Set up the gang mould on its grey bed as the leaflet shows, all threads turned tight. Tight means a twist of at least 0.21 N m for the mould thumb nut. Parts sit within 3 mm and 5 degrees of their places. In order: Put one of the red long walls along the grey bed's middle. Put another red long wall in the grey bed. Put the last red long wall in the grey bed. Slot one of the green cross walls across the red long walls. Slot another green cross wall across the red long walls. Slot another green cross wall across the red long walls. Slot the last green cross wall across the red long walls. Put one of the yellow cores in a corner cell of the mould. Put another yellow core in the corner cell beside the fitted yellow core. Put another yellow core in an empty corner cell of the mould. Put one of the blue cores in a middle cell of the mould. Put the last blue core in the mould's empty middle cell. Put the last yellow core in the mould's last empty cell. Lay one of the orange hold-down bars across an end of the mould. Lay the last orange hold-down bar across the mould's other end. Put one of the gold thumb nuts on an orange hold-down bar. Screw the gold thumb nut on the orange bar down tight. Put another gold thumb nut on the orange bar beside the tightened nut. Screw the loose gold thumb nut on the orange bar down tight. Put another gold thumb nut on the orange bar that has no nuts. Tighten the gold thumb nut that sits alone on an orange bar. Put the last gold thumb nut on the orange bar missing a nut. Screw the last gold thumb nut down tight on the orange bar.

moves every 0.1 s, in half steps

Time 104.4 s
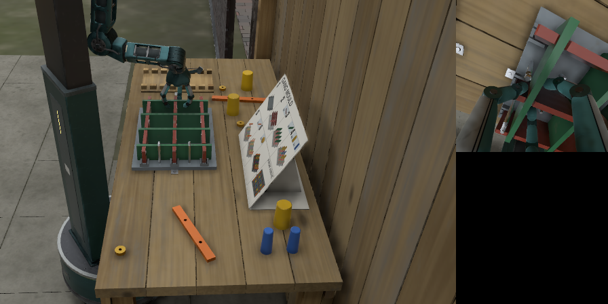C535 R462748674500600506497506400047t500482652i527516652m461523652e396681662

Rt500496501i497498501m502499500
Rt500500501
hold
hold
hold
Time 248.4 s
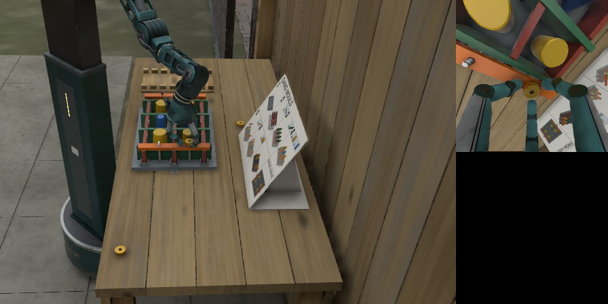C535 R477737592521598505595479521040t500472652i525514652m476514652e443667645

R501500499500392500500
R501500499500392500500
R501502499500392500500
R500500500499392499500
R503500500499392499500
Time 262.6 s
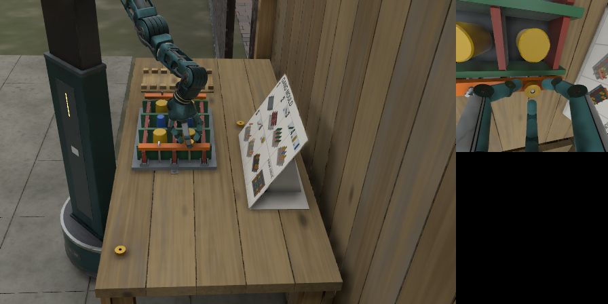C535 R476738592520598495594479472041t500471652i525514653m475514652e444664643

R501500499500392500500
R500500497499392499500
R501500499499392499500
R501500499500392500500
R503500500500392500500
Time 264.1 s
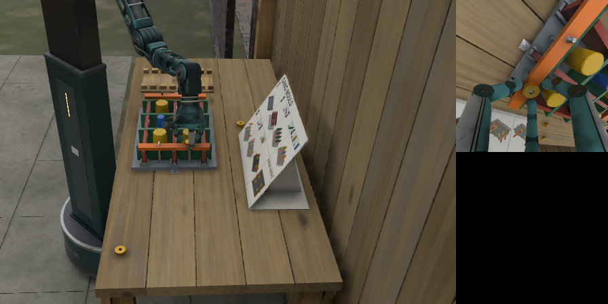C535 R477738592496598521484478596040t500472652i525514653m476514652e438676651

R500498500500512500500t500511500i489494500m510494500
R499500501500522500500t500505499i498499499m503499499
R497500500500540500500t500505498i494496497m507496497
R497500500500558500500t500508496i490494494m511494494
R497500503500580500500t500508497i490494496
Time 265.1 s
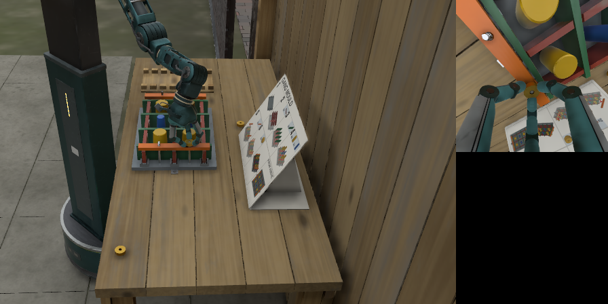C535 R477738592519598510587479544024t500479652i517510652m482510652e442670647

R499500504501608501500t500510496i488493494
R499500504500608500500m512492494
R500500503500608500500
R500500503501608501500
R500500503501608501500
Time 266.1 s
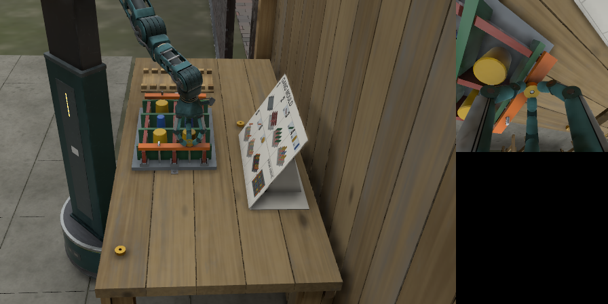C535 R477738593500598480502480402024t500479652i517510652m483510652e441663641

R501500499500608500500
R501500499500608500500
R501500499500608500500
R500500497500608500500
R500500497499608501500
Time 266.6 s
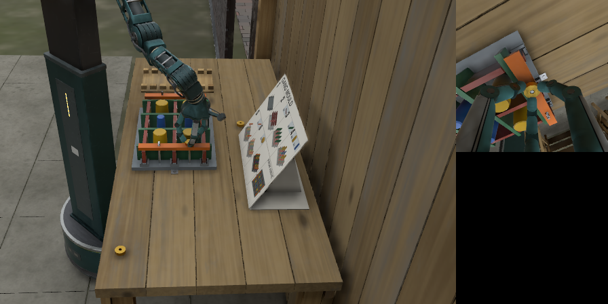C535 R477738593482598490418480446024t500479652i517510652m483510652e438670644

R499500499499608501500
R497500497499608501500
R497500497499606501500
R499500499497588500500
R499500499497566500500
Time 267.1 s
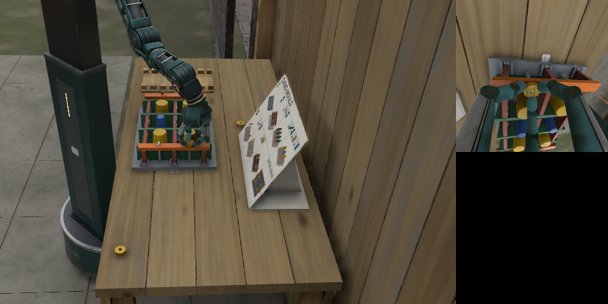C535 R477738592481598509409479535024t500479652i517510652m483510652e436675649

R497500500499536501500
R499500501499512501500i489492494m511493494
Ri489492494m511493494
Ri489492494m511493494
Rt500508497i491494496m508494496
R499500501499498501500t500503499i497498499m503498499
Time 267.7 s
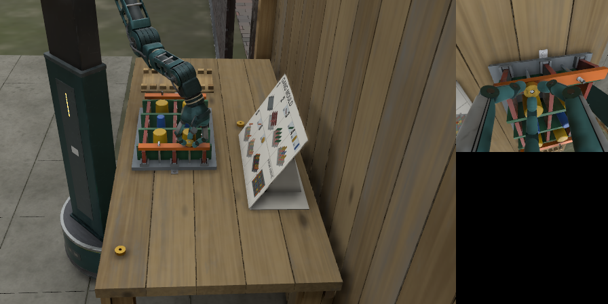C535 R477738592483598512416479550024t500479652i517510652m483510652e436676649

R499500501499496501500t500499500i501500500m499500500
R499500501499490501500t500499500i501501500m499501500
R499500501499482501500t500498500i501501500m498501500
R499500501500468500500t500498500i502501500m498501500
R500500500500450500500t500494500i505503500m494503500
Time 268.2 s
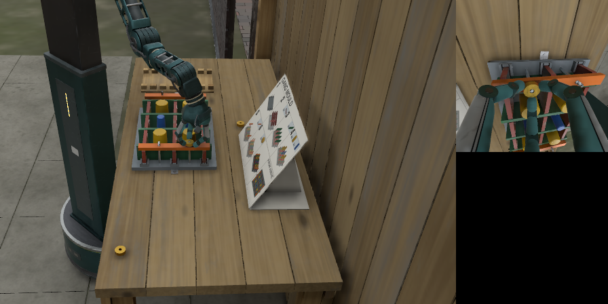C535 R477738593481598509410479537029t500476652i520511652m481511652e436676649

R500498500500424500500t500493500i506503500
R499498501500404500500t500493500m495503500
R499500501500394500500i502501500
R499500501501392499500t500499500
R499500501501392499500
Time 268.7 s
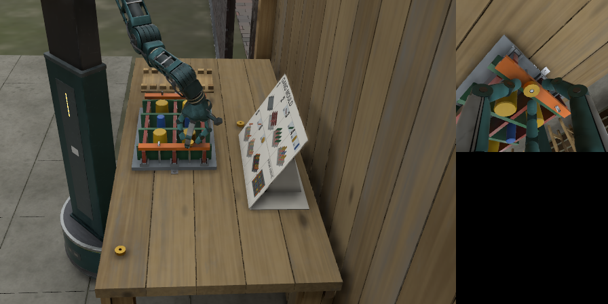C535 R477738593481598491413479455042t500470652i525514652m475514652e437671645

R499498501500392500500
R497498503500392500500
R499498501501394499500t500501500
R497500500501392499500
R497500500500392500500t500501500
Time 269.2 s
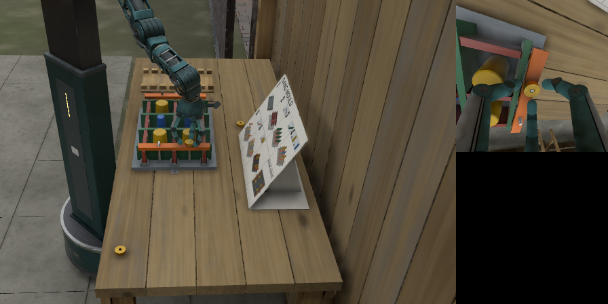C535 R477738593498598480492480402042t500470652i525514652m475514652e441664641

R497500500500392500500
R500498500500392500500
R500498500501392499500
R499498499501392499500
R499500499500392500500
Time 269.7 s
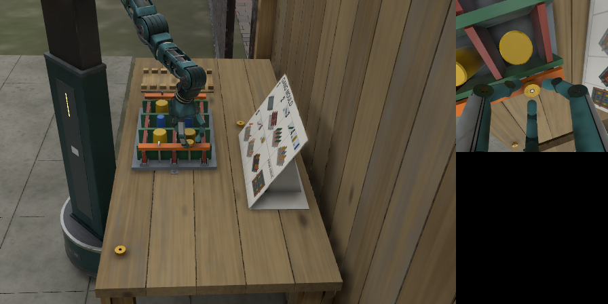C535 R476737592517598489579480442041t500471652i525514652m475514652e444661641

R500500500499392499500
R501500499499392499500
R500500497500392500500
R501500499500392500500
R501500499500394500500
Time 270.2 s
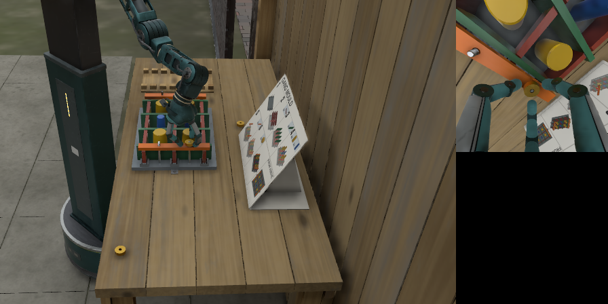C535 R477737592520598509591479536041t500471652i525514652m475514652e442668646

R501500499499394499500
R501500499499396499500
R500500500500412500500
R500500500500434500500
R500502500500464500500
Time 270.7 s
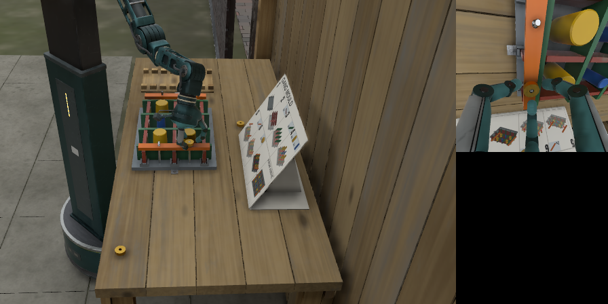C535 R477737592506598521532478592041t500471652i525514652m475514652e440674650

R500500500
hold
hold
hold
R499502501499502499500t500505500i496497500m504497500
R499502501499506499500t500510500i491495500m509495500
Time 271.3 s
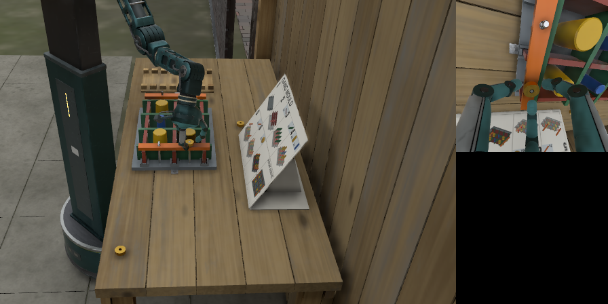C535 R477738592506598520528479594040t500472652i524514652m475514652e439675650

R499502501499512499500t500511500i490494500m510494500
R500500500500520500500t500501500i498499499m502499499
R499500501500538500500t500503498i495497497m506497497
R500502503500556500500t500506496i492496495m509495494
R499502504500578500500i493496497m508495496
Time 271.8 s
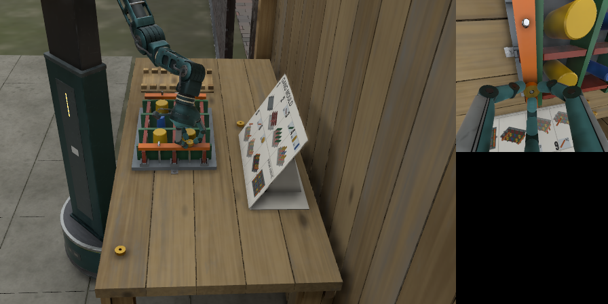C535 R477738592512598517554479582025t500478652i517510651m482510651e440674650

R499502504501596501500t500507497
R499502504501602501500i493496497m507495497
R499502504500604500500t500508497i492495496m509494496
R500502503500604500500t500509497i490494496m510494496
R500500503503604500500t500510496i490494495m511493495
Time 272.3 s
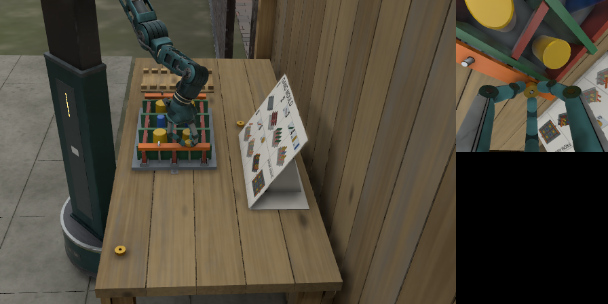C535 R477738593521598500598479505024t500479651i517510651m483510651e443667646

R500500503501604499500i490493495m511493495
R500502503500606500500m511493495
R503502503501604501500i490493495m511493495
R503502503501604499500
R501500501501604499500
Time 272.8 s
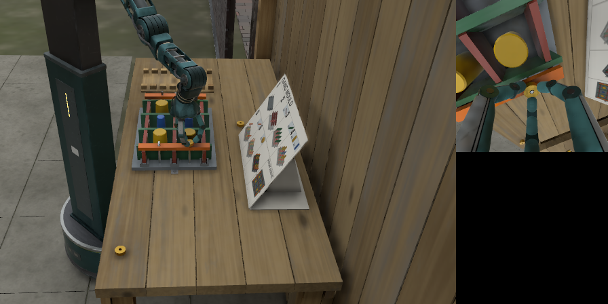C535 R477738593513598483559479422023t500479651i516509651m483510651e443662641

R503502500501604499500
R503502500501606499500
R503500500500606500500i490493495m510493495
R501502499500604500500i490493495m510493495
R501502499500602497500i490493495m510493495
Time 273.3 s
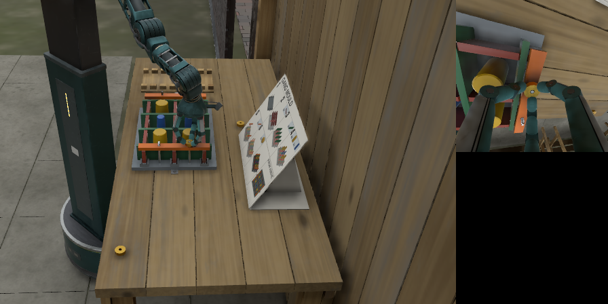C535 R477738593493598480468479408023t500480651i517510651m483510651e440666642

R501502499500586497500i490493495m510493495
R499502499500564500500i490493495m510493495
R499504499500536500500t500506498i494495497m507494497
Rt500502499i496498499m503498499
Rt500503499i495497498m505497498
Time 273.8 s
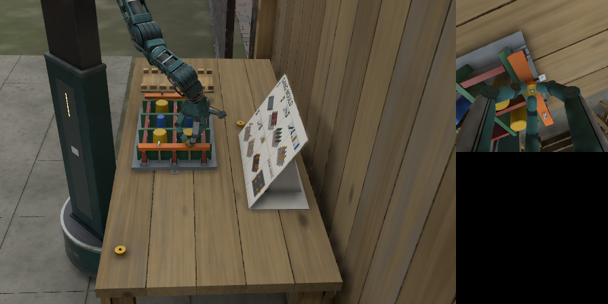C535 R477737593485598486428480433019t500481651i515509650m485509650e438669644

Rt500505498i493496497m507496497
R497506500t500506498
R497500500t500503499i497498499m503498499
R497492500t500497501i503502501m497502501
R496492499t500493501i507504502m492504502
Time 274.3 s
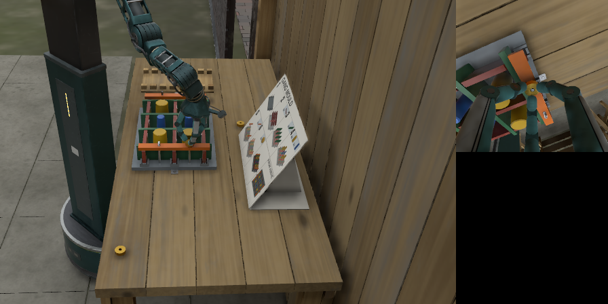C535 R477736593485598487428480433021t500480651i516509651m485509651e438670644

Rt500492501i508505501m491505502
R499496499499502499500t500495501
hold
hold
hold
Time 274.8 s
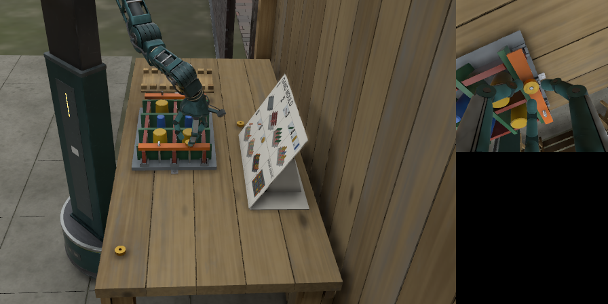C535 R477736593485598486428480434037t500473653i523514652m477513652e437670645

hold
R500508500
R500516500
R500512500i499500500
hold
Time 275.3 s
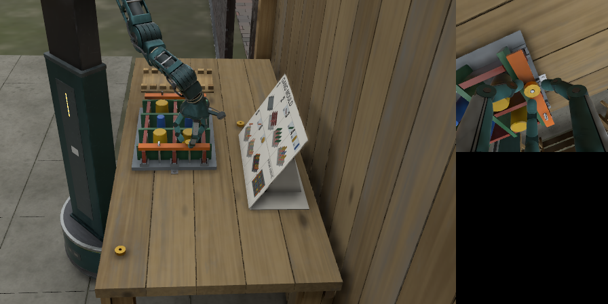C535 R477738593485598486428480434037t500474652i523513652m477513652e438670644

R499502499505500494500
R497504497512500487500
R496504496517500481500
R496504496520500478500t500499500
R499500499513500485500t500499500
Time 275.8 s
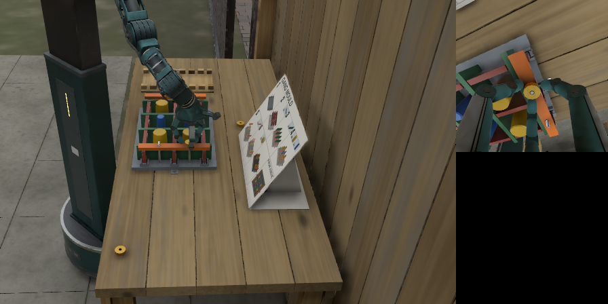C535 R477739592499600499426499433037t500474653i523513652m477513652e435665638

R500498500
hold
hold
Rt500505500i497498500m504498500
hold
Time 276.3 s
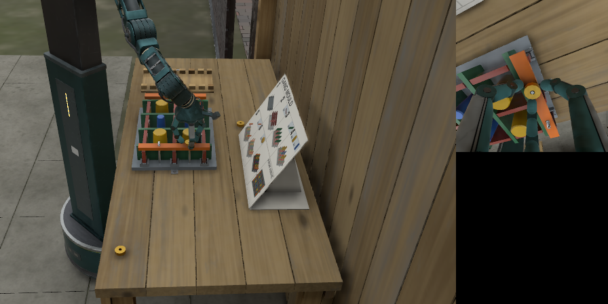C535 R477739593500600500426500433034t500475653i522513652m478513652e434664637

Rt500505500i497498500m504498500
Rt500505500i497498500m504498500
Rt500505500i497498500m504498500
Rt500500499i499500500m504498500
Rt500505498i495497498m505497498
Rt500514494i484491492m516491491
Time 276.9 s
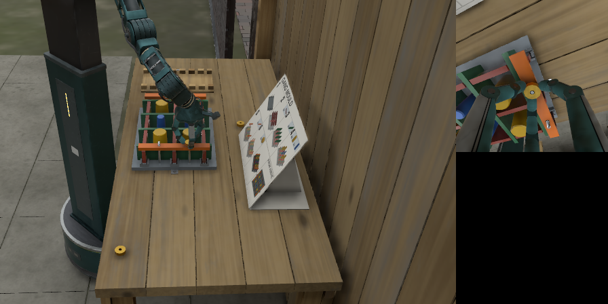C535 R477739593500600500426500433026t500479652i519511652m483510653e434664637

Rt500519491i478487487m521488486
Rm521488487
R500500500500512500500i480488488
R500500500500534500500
R500498500500562500500
R501500499499592501500t500520490i478487487m522487486
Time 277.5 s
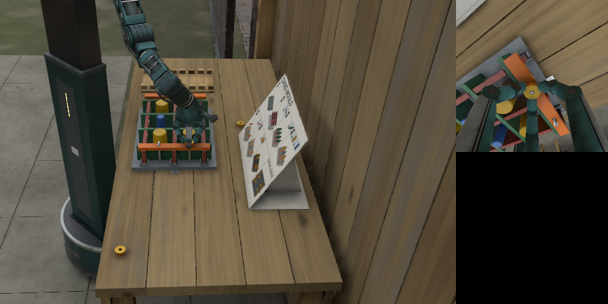C535 R477739593500600500412500453023t500481652i518510651m484509652e432671642

R501500499499610501500t500522488i475485484m525485483
R501498501499614499500t500525486i474484482m528484480
R501498501499604499500m528484481
R501498499499584499500m527484481
R497500497500556500500t500523487i472483481m525485483
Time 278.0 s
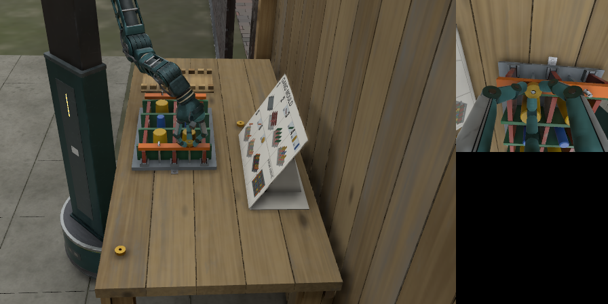C535 R478739593500600500409500542022t500482652i519511652m485509651e428685657

R497498497500526500500
hold
hold
Rt500517492i477486487m520489488
Rt500506498i492495497m507496497
R494498497t500499500i500500501m499500500
